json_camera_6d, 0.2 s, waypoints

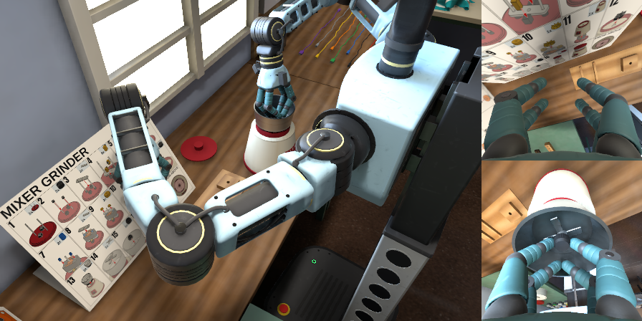R 102 -133 1006, 15 85 50, 85 -37 37, 19, tips 19 -17 131, 19 19 131, -19 7 127, -19 -7 127. L -215 53 820, 1 71 70, 76 -47 46, 43, tips 19 30 131, 19 -30 131, -19 -29 131, -19 30 131. Base. Camera 815, 0 -71 -70
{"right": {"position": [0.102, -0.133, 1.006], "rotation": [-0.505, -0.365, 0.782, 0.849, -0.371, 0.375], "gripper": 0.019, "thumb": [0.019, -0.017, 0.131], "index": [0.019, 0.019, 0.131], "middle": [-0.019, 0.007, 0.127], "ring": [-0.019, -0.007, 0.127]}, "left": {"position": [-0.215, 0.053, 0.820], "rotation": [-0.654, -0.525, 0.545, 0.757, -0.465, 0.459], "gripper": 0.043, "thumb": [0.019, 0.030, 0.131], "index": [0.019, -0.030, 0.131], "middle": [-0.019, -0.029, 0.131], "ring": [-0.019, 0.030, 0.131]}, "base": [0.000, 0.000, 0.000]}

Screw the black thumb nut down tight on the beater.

{"right": {"position": [0.094, -0.132, 1.005], "rotation": [0.022, -0.466, 0.885, 1.000, 0.007, -0.021], "gripper": 0.005, "thumb": [0.019, -0.008, 0.128], "index": [0.020, 0.007, 0.126], "middle": [-0.019, 0.007, 0.127], "ring": [-0.019, -0.007, 0.127]}, "left": {"position": [-0.215, 0.053, 0.820], "rotation": [-0.647, -0.531, 0.548, 0.763, -0.455, 0.460], "gripper": 0.043, "thumb": [0.019, 0.030, 0.131], "index": [0.019, -0.029, 0.131], "middle": [-0.019, -0.029, 0.131], "ring": [-0.019, 0.029, 0.131]}, "base": [0.000, 0.001, 0.000]}
